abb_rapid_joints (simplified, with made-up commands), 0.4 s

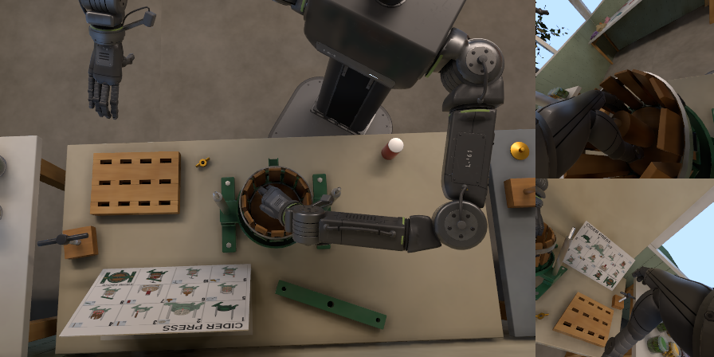R joints 141 98 -117 117 94 -71 1, 433 -399 1140, 10 4 -99, 94 34 10, 81, tips 13 -31 89, 18 110 90, 3 111 91, -10 111 88, -26 106 69. L joints 81 29 -101 94 108 -49 -48, 450 -6 908, 0 2 -100, 22 97 2, 64, tips 12 -3 104, 20 -78 105, 4 -83 105, -9 -34 55, -18 -33 50. Torso joints 747. Base. Camera 619 60 2048, -18 -10 -98, -50 87 0
T_ROB_R: MoveAbsJ [141.1,98.2,-117.5,116.5,93.9,-70.7,1.3], v10, fine, tool0;
T_ROB_R: g_MoveTo 80.6;
T_ROB_R: Set_thumb [13.2,-30.9,89.3];
T_ROB_R: Set_index [17.8,110.4,89.6];
T_ROB_R: Set_middle [3.0,110.6,91.1];
T_ROB_R: Set_ring [-10.3,111.1,87.5];
T_ROB_R: Set_little [-26.0,105.6,69.3];
T_ROB_L: MoveAbsJ [81.4,28.5,-100.6,94.4,108.0,-49.0,-48.1], v10, fine, tool0;
T_ROB_L: g_MoveTo 64.3;
T_ROB_L: Set_thumb [12.1,-3.4,104.5];
T_ROB_L: Set_index [20.4,-77.7,105.5];
T_ROB_L: Set_middle [4.4,-82.8,105.2];
T_ROB_L: Set_ring [-8.8,-33.8,55.4];
T_ROB_L: Set_little [-18.4,-32.7,49.9];
Set_torso [747.1];
Set_base [0.0,0.0,0.0];

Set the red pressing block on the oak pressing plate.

T_ROB_R: MoveAbsJ [141.2,98.2,-117.4,116.6,93.8,-70.7,1.3], v10, fine, tool0;
T_ROB_R: Set_thumb [13.2,-31.1,89.2];
T_ROB_R: Set_index [18.1,110.0,90.2];
T_ROB_R: Set_middle [3.4,110.0,90.7];
T_ROB_R: Set_ring [-10.3,111.0,87.6];
T_ROB_R: Set_little [-26.0,105.8,69.2];
T_ROB_L: MoveAbsJ [83.6,29.2,-99.5,96.1,108.8,-50.6,-46.4], v40, fine, tool0;
T_ROB_L: g_MoveTo 59.2;
T_ROB_L: Set_thumb [12.8,-3.3,104.5];
T_ROB_L: Set_index [19.7,-74.9,105.2];
T_ROB_L: Set_middle [4.9,-76.2,105.2];
T_ROB_L: Set_ring [-8.8,-33.9,55.3];
T_ROB_L: Set_little [-18.2,-32.7,49.7];
Set_base [0.0,0.1,0.0];
